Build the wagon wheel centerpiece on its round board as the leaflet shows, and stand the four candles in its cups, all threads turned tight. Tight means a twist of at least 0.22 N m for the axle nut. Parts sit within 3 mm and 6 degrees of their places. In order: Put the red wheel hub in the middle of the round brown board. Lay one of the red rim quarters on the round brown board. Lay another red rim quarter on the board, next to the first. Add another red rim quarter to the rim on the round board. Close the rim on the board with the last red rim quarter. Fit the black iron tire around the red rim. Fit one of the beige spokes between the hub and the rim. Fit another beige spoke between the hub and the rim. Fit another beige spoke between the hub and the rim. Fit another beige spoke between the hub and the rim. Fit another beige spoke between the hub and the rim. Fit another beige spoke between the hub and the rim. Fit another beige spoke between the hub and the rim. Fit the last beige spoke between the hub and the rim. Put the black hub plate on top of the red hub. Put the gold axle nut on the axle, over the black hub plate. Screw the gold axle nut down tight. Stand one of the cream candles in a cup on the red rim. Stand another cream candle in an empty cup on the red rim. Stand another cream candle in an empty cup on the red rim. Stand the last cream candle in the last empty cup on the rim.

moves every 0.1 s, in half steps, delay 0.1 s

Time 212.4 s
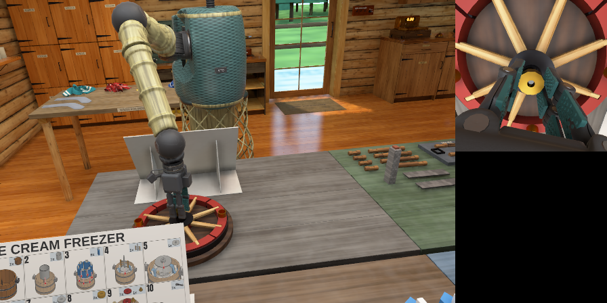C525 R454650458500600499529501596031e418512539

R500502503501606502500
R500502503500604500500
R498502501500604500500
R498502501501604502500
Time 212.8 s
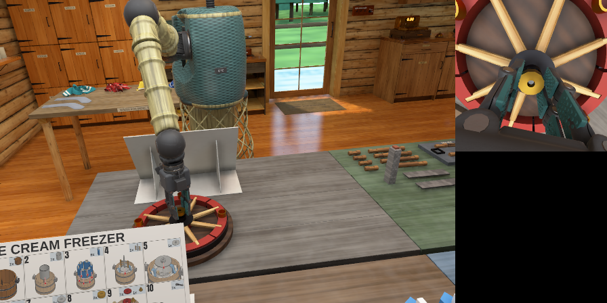C525 R455650458500600499584500554031e429509540

R498502501501606502500
R498502501501606502500
R498502501500604500500
R498502501498604501500
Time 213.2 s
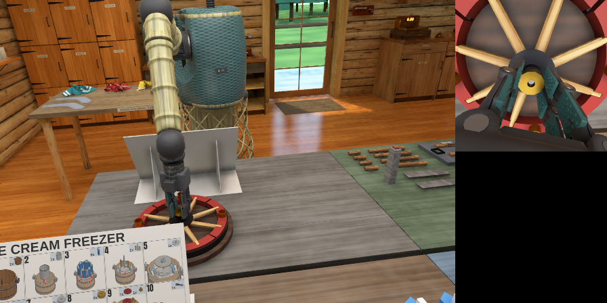C525 R455650458500600499594500467031e442508542

R498502501501604502500
R498502501501602502500
R497502502498604501500
R496502501500604503500e551508510
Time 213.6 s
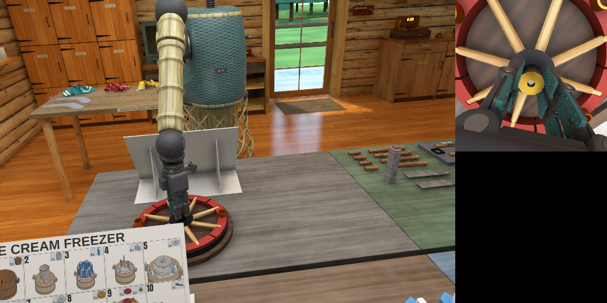C525 R455651458500600500542499409031e454509543

R496502501501606502500
R497502500498606501500
R497502500500604503500
R497502500501602502500
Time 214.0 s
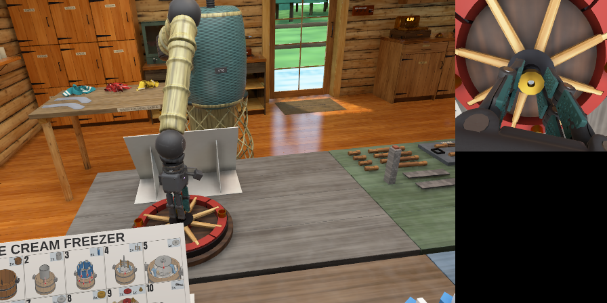C525 R455651458500600499464500407031e465511545

R496502501498602501500
R494502499498604501500
R494500499501596502500
R494500499500560503500
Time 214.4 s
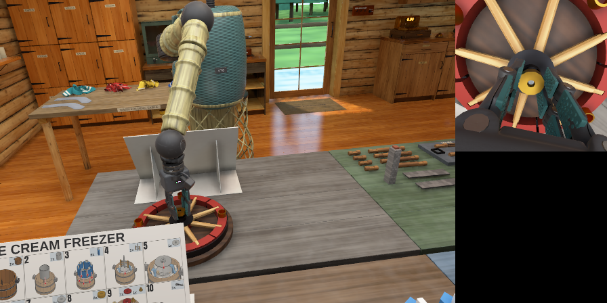C525 R455651458501600499408500460031e475516548

hold
hold
hold
R498500501500496500513
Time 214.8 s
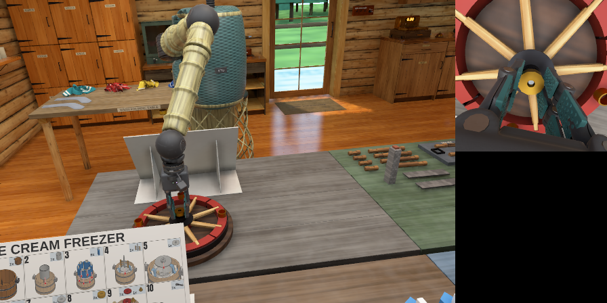C525 R455651458500600500401500486031e478518549

R501500502500494500500
R501500502500490503500
R504502502500480503500
R503502500500444500500
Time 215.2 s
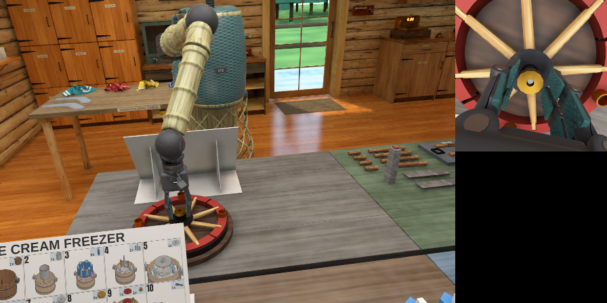C525 R455650458500600499402500482044e478517549

R500502500502410499500
R497502500500394500500
R498502501500392500500
R502502503500392500500
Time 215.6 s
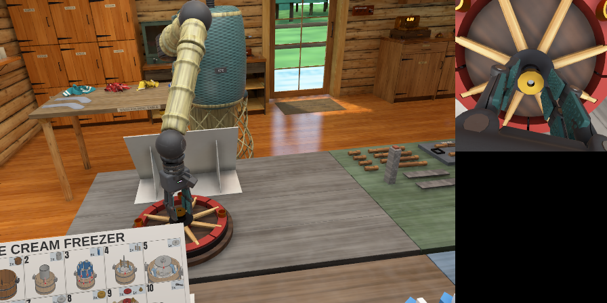C525 R455651458500600500421500439044e471514547

R503500500500392500500
R500500500500392500500
R498502501502394499500
R498502501502392499500
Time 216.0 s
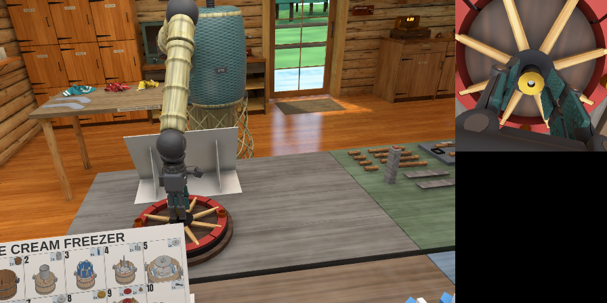C525 R455651458500600499502499400044e460509545

R500500500500392500500
R503500500500392500500
R503502500500392500500
R500502500500394500500
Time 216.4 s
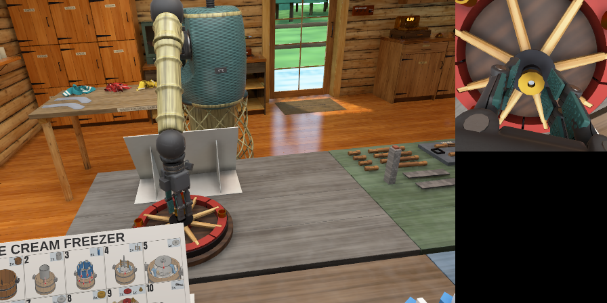C525 R455651458500600499576500435044e448508542

R498502501500392500500
R500502503500392500500
R501502502500392500500
R503502500502392499500
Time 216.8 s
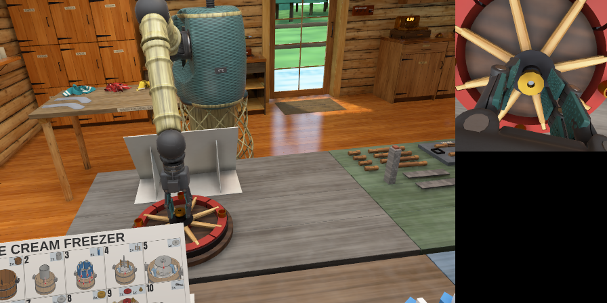C525 R455651458500600499599500511044e435508541

R500502500502394499500
R500502500500392500500
R500500500500392500500
R501500502500392500500
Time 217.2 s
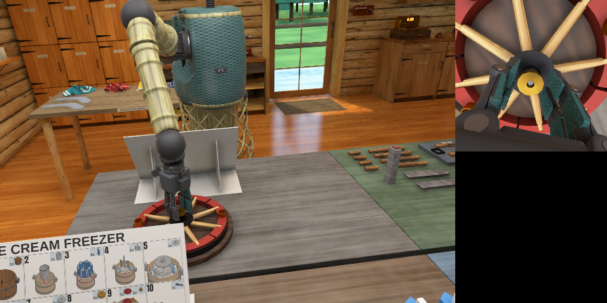C525 R455651458500600500559500581044e423511540

R501502502499392498500
R500502500499392498500
R500502500500394500500
R500502500500392500500e450526499
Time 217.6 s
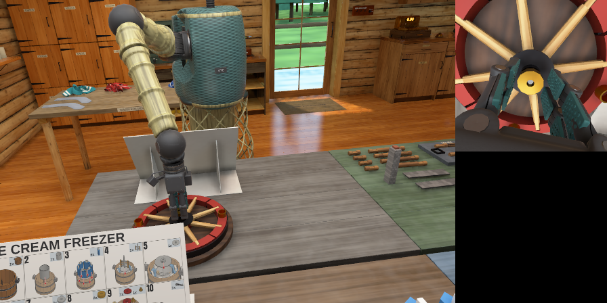C525 R454651458500600499491501600044e412515539

R501502502500392500500
R501502502500392500500
R500500500500392500500
R500502500500392500500
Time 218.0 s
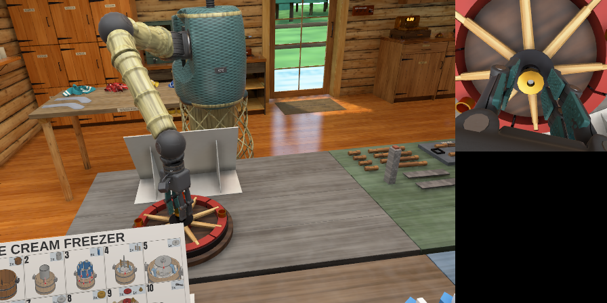C525 R454651458500600499415500552044e403521539

R501502502500400500500e464528501
R501502502500438500500
R500502500500480500500
hold
